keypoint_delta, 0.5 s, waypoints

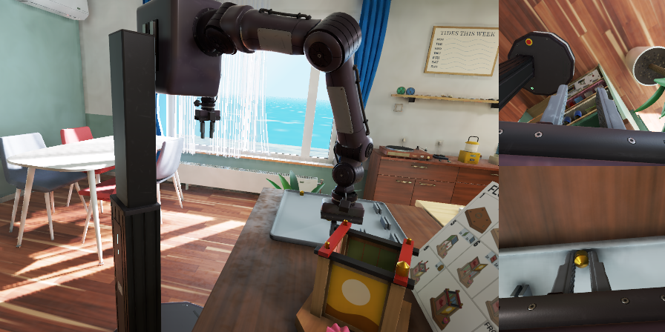R 283 400 744, 0 100 0, -98 0 22, 17. L -184 205 1313, 0 100 0, 77 0 64, 36. Base. Camera 422, 2 25 97, 100 -7 0

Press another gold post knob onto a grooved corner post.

R505444469492500501509500497 L500500500 B500500500
